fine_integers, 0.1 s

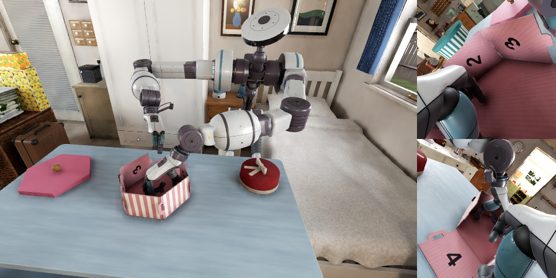R 612 -449 933, 25 1 -97, 90 38 24, 30, tips 24 23 135, 24 93 136, 8 55 93. L 806 -382 870, 14 6 -99, -47 88 -1, 44, tips 14 -15 151, 22 -104 153, 8 -54 93. Camera 1352 -170 1461, -85 -6 -52, -9 100 2
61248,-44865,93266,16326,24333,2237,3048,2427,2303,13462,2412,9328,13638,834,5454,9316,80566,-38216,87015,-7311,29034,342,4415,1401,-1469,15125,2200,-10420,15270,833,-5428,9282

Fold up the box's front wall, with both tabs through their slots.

58245,-42699,89421,18131,24558,1279,3055,2414,2299,13461,2396,9331,13632,835,5455,9327,80823,-38207,85560,-7309,29053,138,2903,1856,-2292,15147,2285,-9919,15282,834,-5445,9260
